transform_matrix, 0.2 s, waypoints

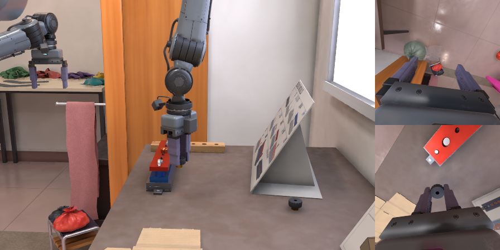R 41 -514 114, 0 0 -100, 78 -63 0, 32. L 457 -76 249, 0 0 -100, 0 100 0, 94. Base. Camera -973 -479 466, 97 -5 -25, -5 -100 0
right matrix: 0.631 0.776 -0.002 0.041 0.776 -0.631 -0.004 -0.514 -0.004 0.001 -1.000 0.114; gripper: 0.032
left matrix: -1.000 0.000 0.000 0.457 0.000 1.000 0.001 -0.076 0.000 0.001 -1.000 0.249; gripper: 0.094
base: 0.000 0.000 0.000

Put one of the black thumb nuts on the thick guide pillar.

right matrix: 0.610 0.792 -0.001 0.076 0.792 -0.610 -0.003 -0.483 -0.003 0.001 -1.000 0.125; gripper: 0.001
left matrix: -1.000 0.000 0.000 0.457 0.000 1.000 0.000 -0.076 0.000 0.000 -1.000 0.249
